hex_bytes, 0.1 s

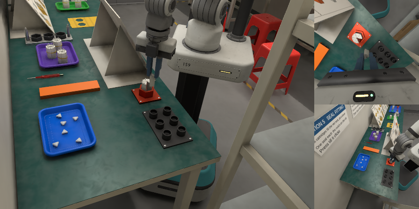R 31 447 717, 0 100 -1, 94 0 -34, 14. Camera 579, 6 62 78, 100 -10 0

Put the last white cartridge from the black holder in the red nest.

85F7D67FB80B80272AE74
